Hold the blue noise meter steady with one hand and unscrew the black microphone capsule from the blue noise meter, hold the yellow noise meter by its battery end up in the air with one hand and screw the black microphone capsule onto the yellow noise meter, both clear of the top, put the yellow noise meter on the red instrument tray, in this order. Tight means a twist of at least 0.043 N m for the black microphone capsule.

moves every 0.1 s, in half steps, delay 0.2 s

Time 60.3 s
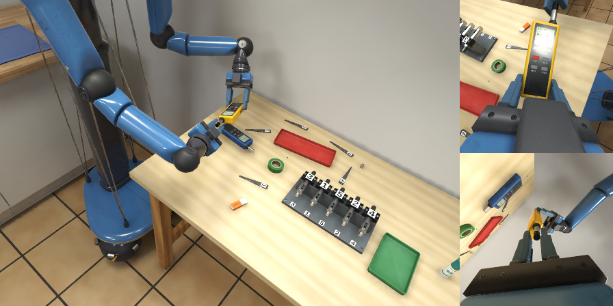C546 R508667442536521591424450542020e421628425 L525676477497571430408525530055e449638533

R500498500462476400500
R500498500462478400500
R498500501462478400486
R500500500463478402500
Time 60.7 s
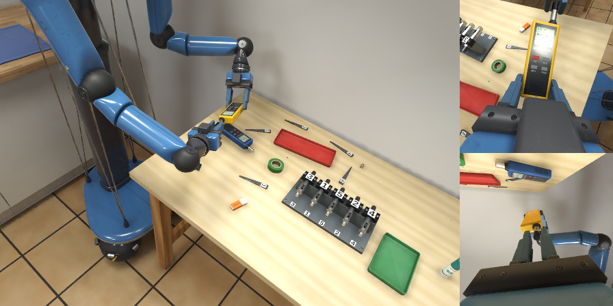C546 R508667442536521591409529529020e421628425 L525676477497571430408525530055e449638533

R500498500466478410500
R500498500478486442500
R498500501493496486500
R498500501513510537500
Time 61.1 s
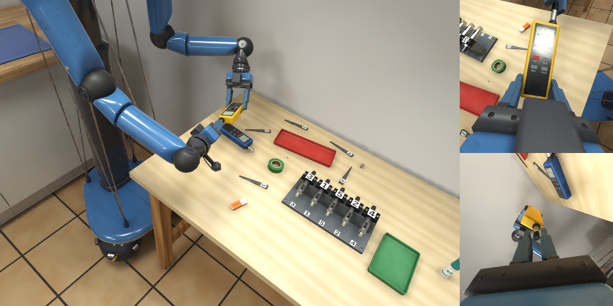C546 R508667442536521591447585501014e421628425 L525676477497571430408525530055e449638533

R498500501531520578500
R500500500539522597500
R500500500538522600500
R500498500537522601500
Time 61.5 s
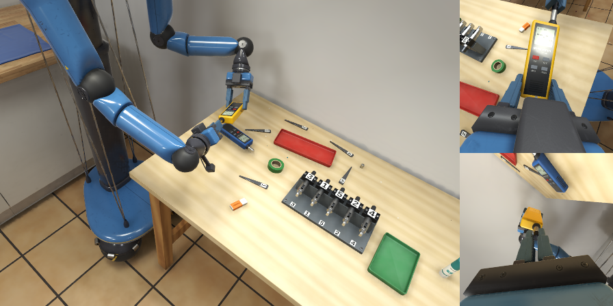C546 R508667442536521591422560518012e421628426 L525676477497571430408525530055e449638533

R500500500540524601500
R500500500540524601500
R498500501540524601500
R498498501538524600500
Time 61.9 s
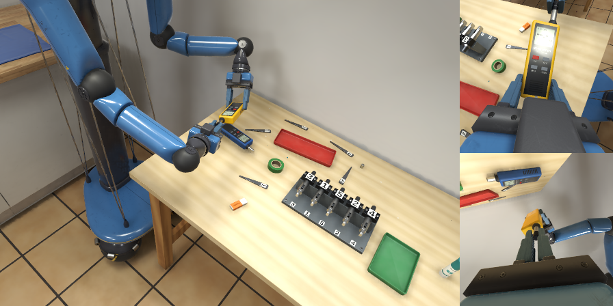C546 R508667442536521591410482540012e421628425 L526676477497571430408525530055e449638533

R500498500538522600500
R500500500538522600500
R500500500538524600500
R500500500540524601500
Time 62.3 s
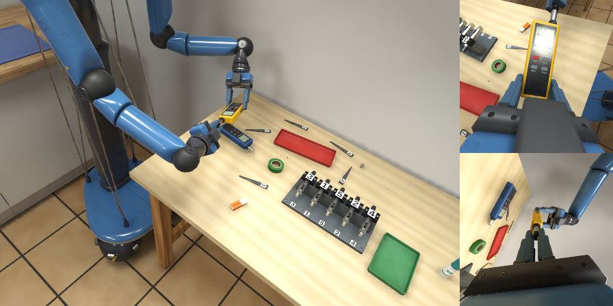C546 R508667442536521591458417536012e421628426 L525676477497571430408525530055e449638533

R500498500540524601500
R500498500538524600500
R498500501538524600500
R500500500538524600500
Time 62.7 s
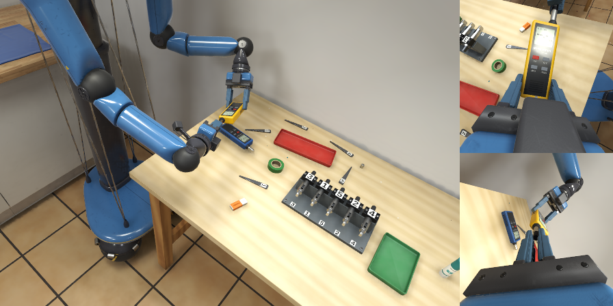C546 R508667442536521591534406509012e421628425 L526676477497571430408525530055e449638533

R500500500538524600500
R500500500538524600500
R500500500540524601500
R500500500540524601500
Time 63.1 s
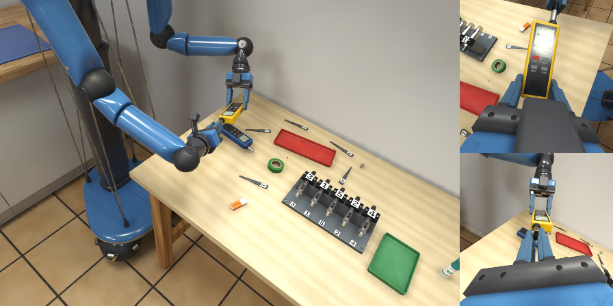C546 R508667442536521591587457476012e421628426 L525676477497572430408525530055e449638533

R500498500538524600500
R498500501538524600500
R498500501538524600500
R500500500538524600500
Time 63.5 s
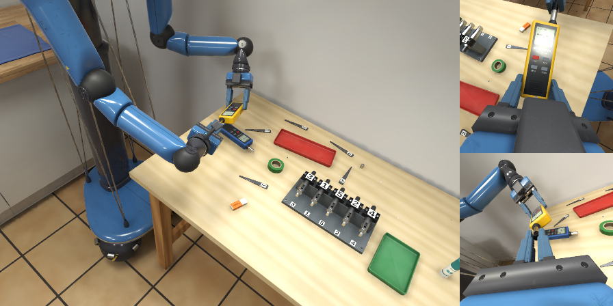C546 R508667442536521591583537459012e421628425 L525676477497572430408526530055e449638533

R500500500538524600500
R500500500538524600500
R500500500536522592510
R500498500522514558509
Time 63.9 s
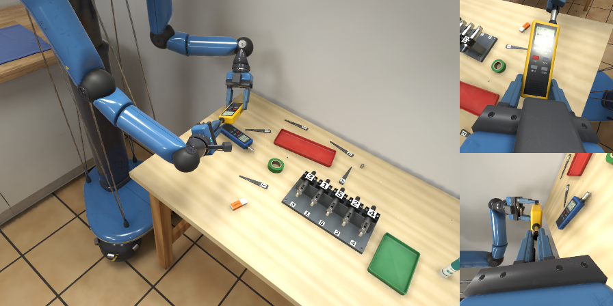C546 R508667442536521591525592469012e421628425 L525676477497572430408526530055e449638533

R498498501508506523500
R498500501
hold
hold
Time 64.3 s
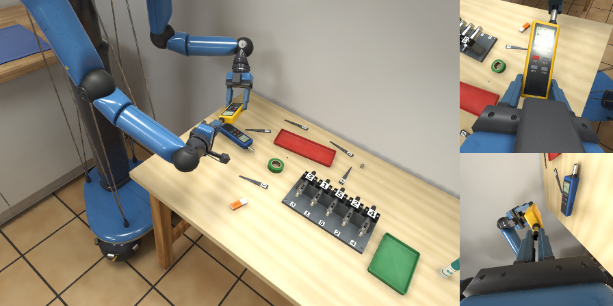C546 R508667442536521591487598482012e421628426 L525676477497571430408525530055e449638533

hold
hold
hold
R500498500484490458500
R500498500466480414500
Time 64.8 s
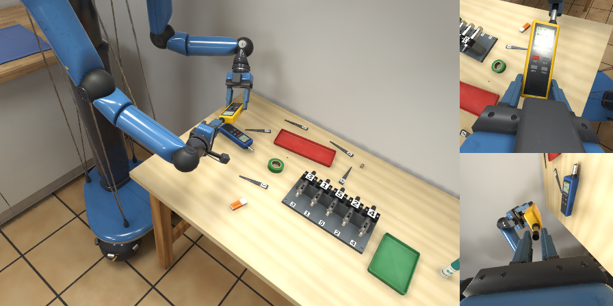C546 R508667442536521591488598482021e421628426 L525676477497571430408525530055e449638533

R500500500462476400500
R498500501462476400500
R500498500460476399500
R498500501460476399500
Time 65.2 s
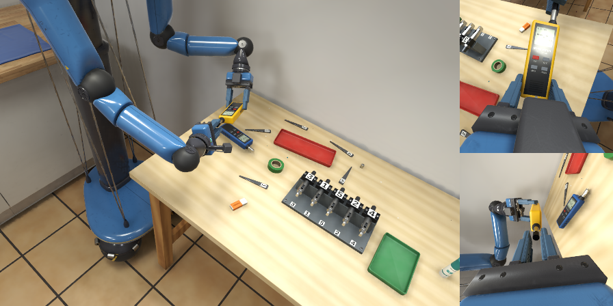C546 R508667442536521591538586465021e421628426 L525676477497571430408525530055e449638533

R500500500462476400500
R500500500462476400500
R500498500462478400500
R498498501462478400500
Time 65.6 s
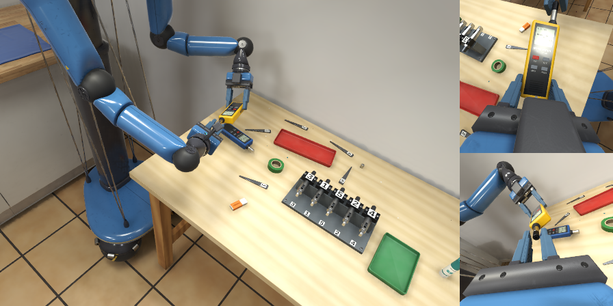C546 R508667442536521591589522460021e421628425 L525676477497571430408525530055e449638533

R497500499460476399500
R499500498460476399500
R500498500462476400500
R500498500462476400500
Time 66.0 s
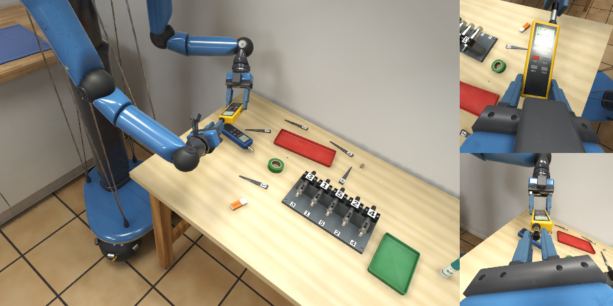C546 R508667442536522591581444481021e421628426 L525676477497571430408525530055e449638533

R500500500460476399500
R500500500460476399500
R498500501462476400500
R498498501462476400500
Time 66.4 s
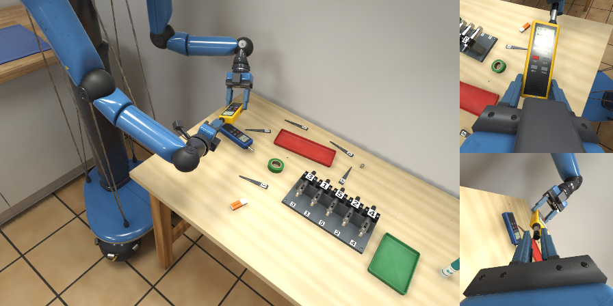C546 R508667442536521591519403515021e421628426 L525676477497571430408525530055e449638533

R500498500460476399500
R500500500460476399500
R498500501462478400500
R498500501462478400500
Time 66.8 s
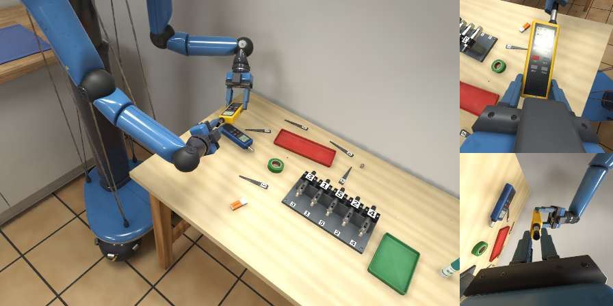C546 R508667442536521591445426539021e421628425 L525676477497571430408525530055e449638533

R500500500460476399500
R500498500460476399500
R500498500460476399500
R500500500462476400486
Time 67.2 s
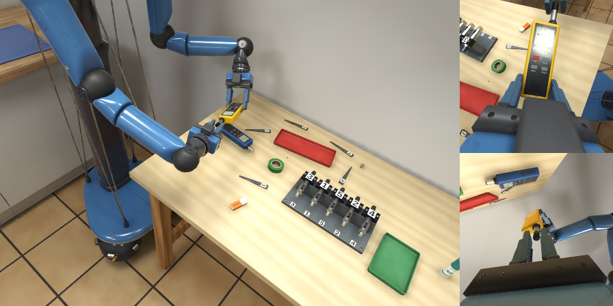C546 R508667442536521591407498537021e421628425 L525676477497571430408525530055e449638533

R500500500463478402500
R498500501466480410500
R498500501478486442500
R500500500494496485500
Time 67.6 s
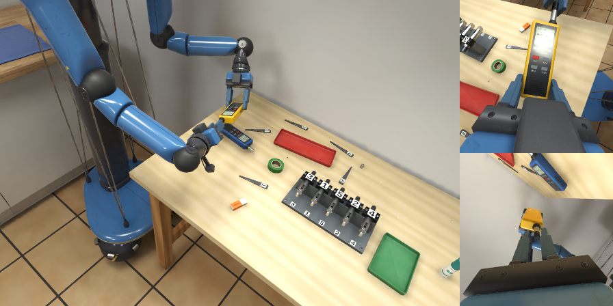C546 R508667442536521591430571511021e421628425 L525676477497571430408525530055e449638533

R500500500513510537500
R498500501529518579500
R498498501539522597500
R500498500540524601500
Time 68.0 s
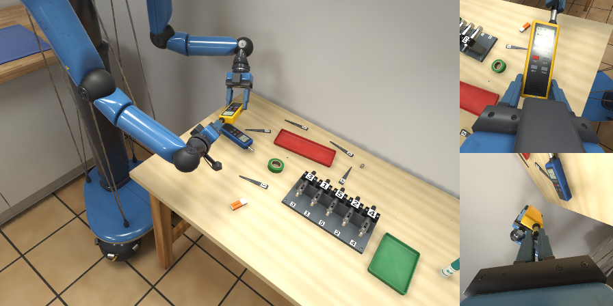C546 R508667442536521591440580505012e421628426 L525676477497571430408525530055e449638533

R500500500538524600500
R500500500538524600500
R500498500540524601500
R500498500540524601500
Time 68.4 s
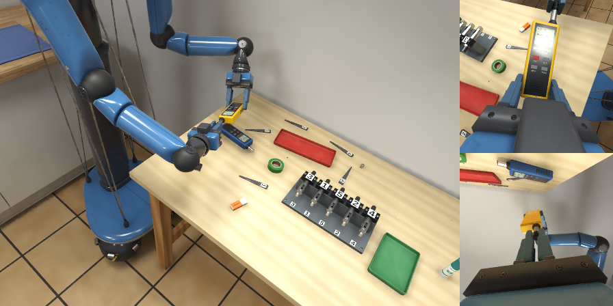C546 R508667442536521591407513534012e421628426 L525676477497571430408525530055e449638533

R500500500538522600500
R500500500538524600500
R500498500538524600500
R498500501540524601500
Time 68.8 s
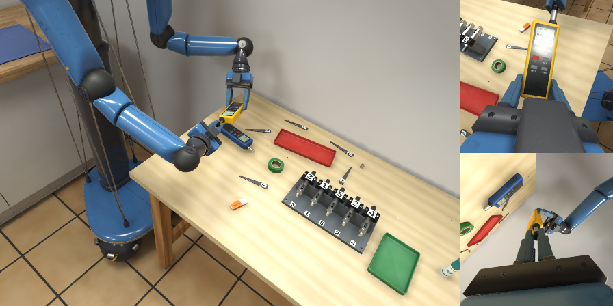C546 R508667442536521591434437541012e421628425 L525676477497571430408525530055e449638533

R500498500540524601500
R500500500538524600500
R500500500538524600500
R499500498540524601500
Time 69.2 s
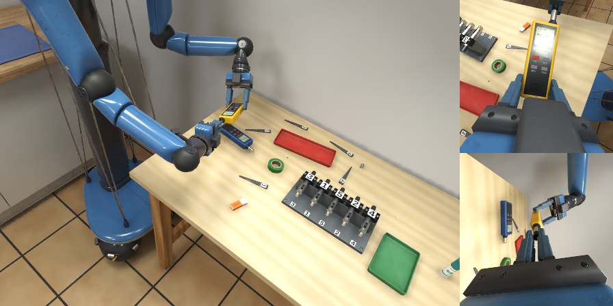C546 R508667442536521591505402521012e421628426 L525676477497571430408525530055e449638533

R499498498538524600500
R500498500538524600500
R498500501538524600500
R500500500540524601500
